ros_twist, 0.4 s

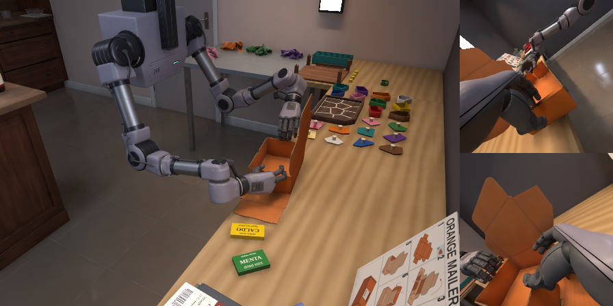R 573 -102 904, -7 98 -18, 99 9 10, 52, tips 17 14 124, 23 79 125, 5 81 125, -11 40 65, -27 38 58. L 533 136 911, 9 -23 -97, -11 96 -24, 32, tips 15 -23 124, 23 -72 125, 5 -68 125, -13 -72 122, -33 -72 109. Base. Camera 900 -1032 1551, -40 76 -51, 89 46 0

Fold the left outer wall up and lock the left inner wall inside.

right_twist: {linear: {x: 0.047, y: -0.105, z: 0.036}, angular: {x: -0.03, y: 0.01, z: -0.02}}
right_gripper: {position: 0.040}
right_thumb: {thumb_x: -0.002, thumb_y: -0.007, thumb_z: 0.002}
right_index: {index_x: 0.000, index_y: 0.001, index_z: 0.001}
right_middle: {middle_x: 0.000, middle_y: -0.001, middle_z: 0.001}
right_ring: {ring_x: 0.000, ring_y: -0.002, ring_z: 0.008}
right_little: {little_x: 0.000, little_y: 0.000, little_z: 0.008}
left_twist: {linear: {x: 0.033, y: -0.111, z: 0.065}, angular: {x: -0.15, y: 0.05, z: 0.08}}
left_gripper: {position: 0.049}
left_thumb: {thumb_x: 0.001, thumb_y: 0.005, thumb_z: 0.000}
left_index: {index_x: 0.001, index_y: -0.004, index_z: 0.001}
left_middle: {middle_x: 0.000, middle_y: 0.001, middle_z: -0.006}
left_ring: {ring_x: 0.000, ring_y: -0.005, ring_z: 0.000}
left_little: {little_x: -0.003, little_y: -0.007, little_z: 0.000}
cmd_vel: {linear: {x: 0.000, y: 0.000}, angular: {z: 0.000}}
